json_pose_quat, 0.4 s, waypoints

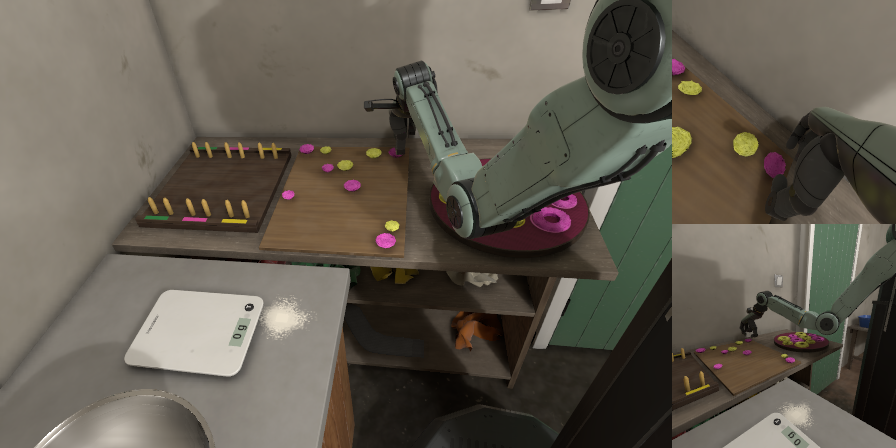R 382 -607 42, 0 1 -100, 20 -98 -1, 30, tips 21 23 129, 22 90 130, 7 53 89, -13 48 79. Base. Camera 251 389 642, 24 -72 -66, -97 -25 -8
{"arm": {"position": [0.382, -0.607, 0.042], "rotation": [0.003, -0.995, -0.100, 0.001], "gripper": 0.030, "thumb": [0.021, 0.023, 0.129], "index": [0.022, 0.090, 0.130], "middle": [0.007, 0.053, 0.089], "ring": [-0.013, 0.048, 0.079]}, "base": [0.000, 0.000, 0.000]}

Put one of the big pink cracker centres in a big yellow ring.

{"arm": {"position": [0.383, -0.609, 0.029], "rotation": [-0.001, -0.995, -0.100, -0.002], "thumb": [0.022, 0.022, 0.130], "ring": [-0.013, 0.048, 0.080]}}
